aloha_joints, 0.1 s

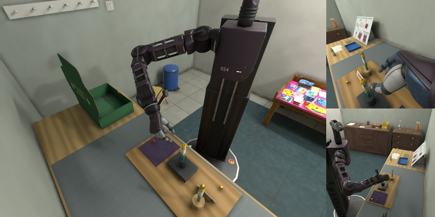R joints 56 66 -74 108 96 -26 32, 480 -137 223, -12 71 -70, 98 17 0, 17, tips 13 19 105, 13 60 105, 6 37 62, -9 34 55, -19 33 48. Torso joints 761. Base. Camera 864 35 727, -67 -36 -65, -45 89 -2
[0.973, 1.156, -1.285, 1.887, 1.669, -0.454, 0.553, 0.22, 0.013, 0.019, 0.105, 0.013, 0.060, 0.105, 0.006, 0.037, 0.062, -0.009, 0.034, 0.055, -0.019, 0.033, 0.048, 0.761, 0.000, 0.000, 0.000]

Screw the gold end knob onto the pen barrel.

[0.976, 1.162, -1.277, 1.887, 1.689, -0.465, 0.539, 0.22, 0.013, 0.018, 0.105, 0.013, 0.060, 0.105, 0.006, 0.037, 0.062, -0.009, 0.034, 0.055, -0.018, 0.033, 0.048, 0.760, 0.000, 0.000, 0.000]
